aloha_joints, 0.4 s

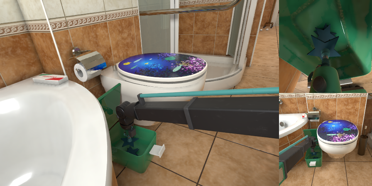R joints -85 73 220 214 0 -73 5, 121 868 111, 0 0 -100, 99 -16 0, 0. Torso joints 79. Camera -355 414 735, 70 53 -47, 56 -82 -9
[-1.489, 1.266, 0.220, 0.214, 0.000, -1.267, 0.083, 0.00, 0.079]

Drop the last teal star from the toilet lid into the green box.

[-1.488, 1.193, 0.235, 0.229, 0.000, -1.193, 0.082, 0.00, 0.079]
